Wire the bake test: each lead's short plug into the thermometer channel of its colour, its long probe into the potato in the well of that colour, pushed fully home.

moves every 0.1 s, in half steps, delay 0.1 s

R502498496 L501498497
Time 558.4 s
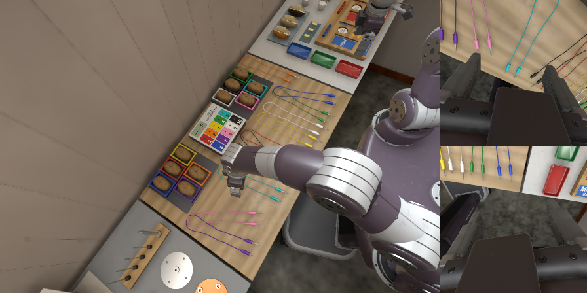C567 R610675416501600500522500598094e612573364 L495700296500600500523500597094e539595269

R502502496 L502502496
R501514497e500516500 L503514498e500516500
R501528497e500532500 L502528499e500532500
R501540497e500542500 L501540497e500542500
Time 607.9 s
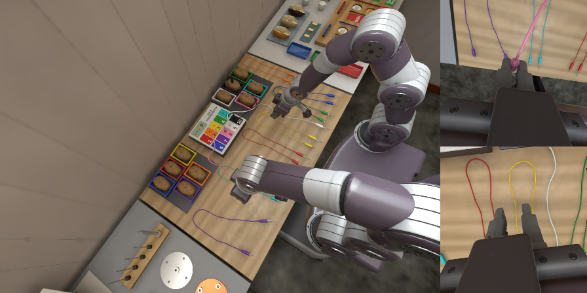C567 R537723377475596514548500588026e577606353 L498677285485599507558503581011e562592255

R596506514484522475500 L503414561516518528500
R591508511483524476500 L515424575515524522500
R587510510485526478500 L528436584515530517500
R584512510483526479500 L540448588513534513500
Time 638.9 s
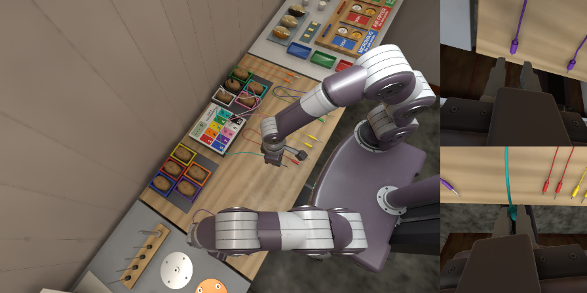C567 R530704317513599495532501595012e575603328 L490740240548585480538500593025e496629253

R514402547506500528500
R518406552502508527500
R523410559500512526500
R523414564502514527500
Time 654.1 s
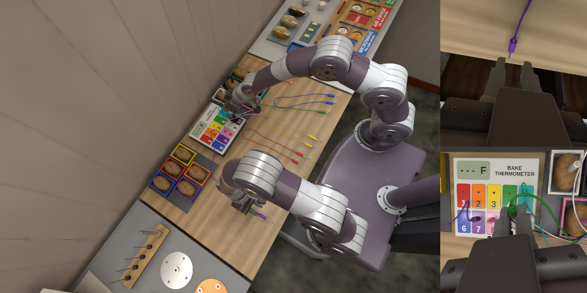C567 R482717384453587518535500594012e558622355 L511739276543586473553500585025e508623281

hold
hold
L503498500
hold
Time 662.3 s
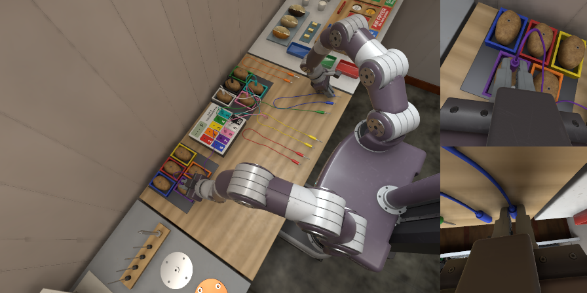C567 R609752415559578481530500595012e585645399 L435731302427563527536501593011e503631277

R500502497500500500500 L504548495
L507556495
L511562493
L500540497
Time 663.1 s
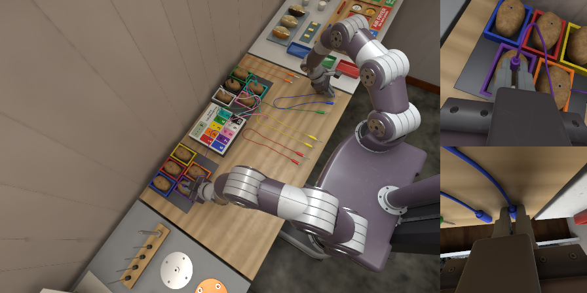C567 R609752415560578481530500595012e585645399 L435740302426562527535502594011e500639278

L502496501
L502494501
L501494498
hold
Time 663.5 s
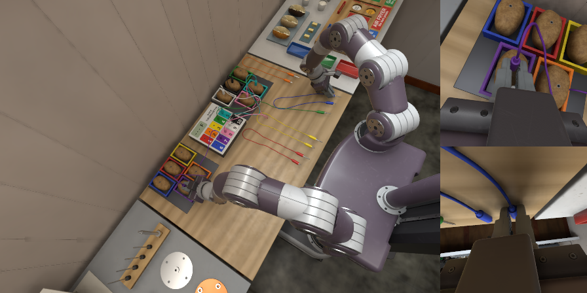C567 R609752415560578481530500595012e585646399 L435740302429565526536501593011e500638278

hold
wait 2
L501496498
hold
hold
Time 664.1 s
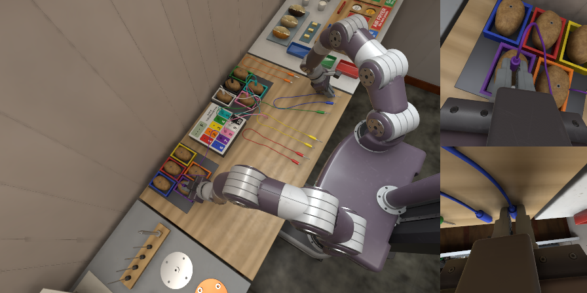C567 R609752415560578481530500595012e586645399 L435739302428565526536501593011e500637278

hold
R500480497505506504500 L501500498
R497452498511514509500 L501502498500500500514
R491424498516520512500
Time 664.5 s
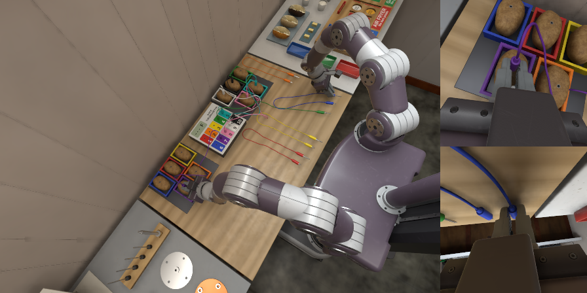C567 R609749415558580481533498594012e586643398 L435740302429565526536501593011e500637278

R484404498519524512500 L502500497
R474396495520526513500
R465396493520522516500 L500498497
R457398489519520518500 L500490497
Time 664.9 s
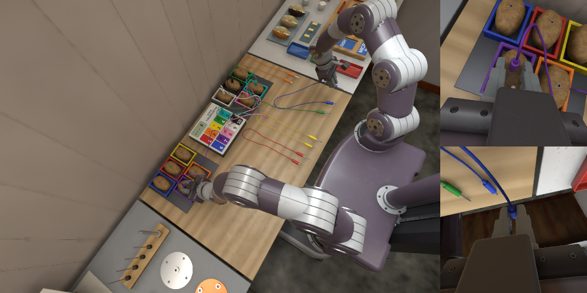C567 R605729414546588486549488586012e591624389 L435740302428565526536501593025e500638278

R453400486519518518500 L501486498
R449404478520514520500 L503488500
R444408471518512522500 L501494498500500500474
R441414461517510524500
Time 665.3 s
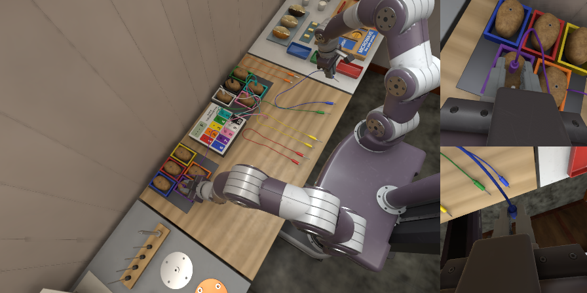C567 R594708411531595496561483577012e596607371 L435738302428565526536501593020e501636277

R439418455517506524500
R437424445514504524500 L501500498
R434430438510502526500
R433442430505498527500
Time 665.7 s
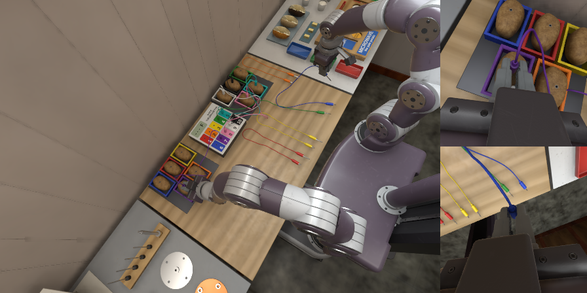C567 R582693402517598506567484573012e602597351 L435738302428565526536501593011e501636277

R432454421501494524500
R434472412494492521500 L501508498
R436492406488490516500 L503514500
R439514403481488508500 L504520498
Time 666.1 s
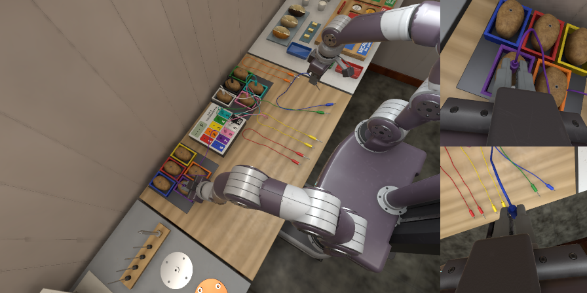C567 R566683383498600508566495575012e610594337 L435738302428564527536501593011e501636278

R444532403476490501500 L504524498
R450546405472492493500 L504524498
R455556408471494488500 L504526498
R461562411474496485500 L505530497
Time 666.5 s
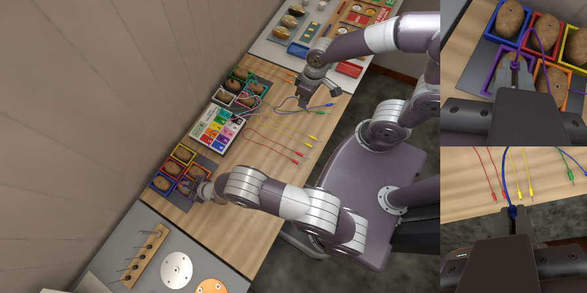C567 R555691362500600491561507579012e605594339 L435738302427562527536501593011e500638278

R465566412475498483500 L505532497
R468568414476500481500 L505534497
R470570415479500478500
R473574418482500478500
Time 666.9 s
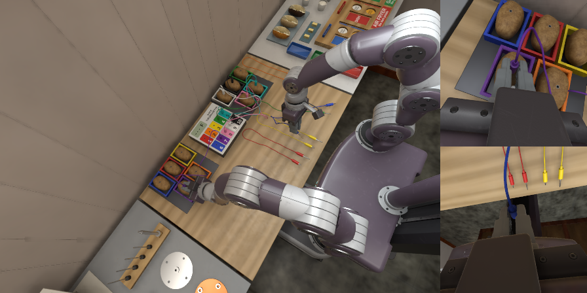C567 R549706344515596475561511578012e587600343 L435739302426561527536501593011e500639278

R476576420483502479500 L505528497
R479578423486506479500 L504516498
R481582427489508479500 L501502498
R488586434489510479500 L501498498
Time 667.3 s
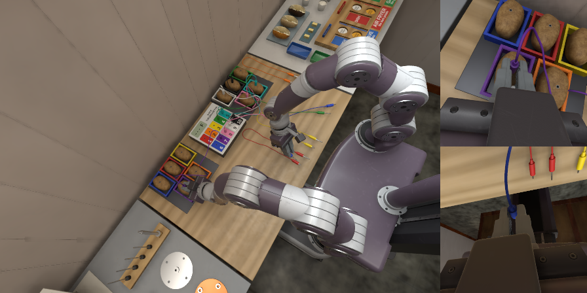C567 R544722327530588464565508576012e566613342 L435739302427563527536501593011e500638278

R492590443490514480500
R497592455494518482500
R502590468494520485500
R502568481495518491500
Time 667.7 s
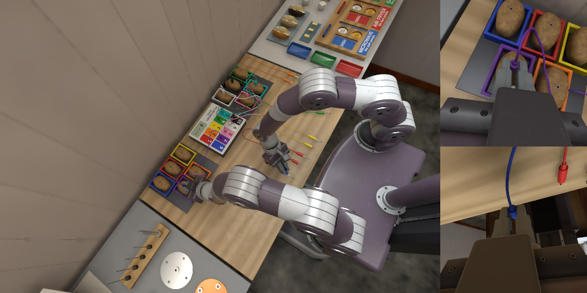C567 R541742316540580456573502568012e550632339 L435739302428565527536501593011e501636278

R501546493497516495500
R503528500
R503516500
hold
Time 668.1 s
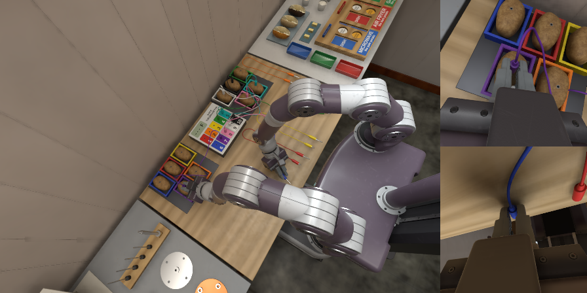C567 R541751314539578450579500561012e545643340 L435739301428565526536501593011e501636278

R503502500500500500514
Re479492501
hold
Re479490501
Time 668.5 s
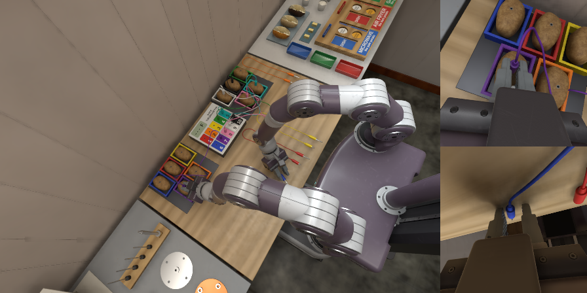C567 R541752314539578450579500561026e544644340 L435739301428565527536501593011e501637278

Re479490501
Re479490501
R503496500500500503500
R505480504502492504500
